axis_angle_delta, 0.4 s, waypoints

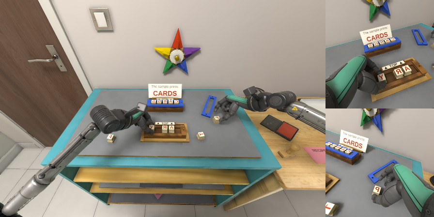R 550 -243 60, -4 47 -88, 100 10 0, 28, tips 15 17 124, 15 76 126, 6 44 74, -10 40 66, -22 39 60. L 471 60 56, 0 -47 -88, -100 -2 1, 8, tips 15 -30 124, 15 -61 125, 7 -45 63, -10 -43 56, -22 -42 51. Base. Head 1 36. Camera 145 2 473, 73 2 -69, 2 -100 0

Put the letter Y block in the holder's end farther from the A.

right position: 0.0 0.1 -0.5; rotation: -0.08 0.00 -1.00 0.5; gripper: 2.1; thumb: 0.1 0.5 0.0; index: 0.0 -0.6 0.0; middle: 0.0 0.0 -0.1; ring: 0.0 0.0 -0.1; little: 0.0 0.0 0.0
left position: 0.0 0.0 0.0; rotation: 0.49 -0.87 0.08 0.5; gripper: 0.0; thumb: 0.1 -0.4 -0.1; index: 0.1 0.4 0.0; middle: 0.0 0.0 0.0; ring: 0.0 0.0 0.0; little: 0.0 0.0 0.0
base: -0.1 0.0 0.0
head: -0.1 -0.2
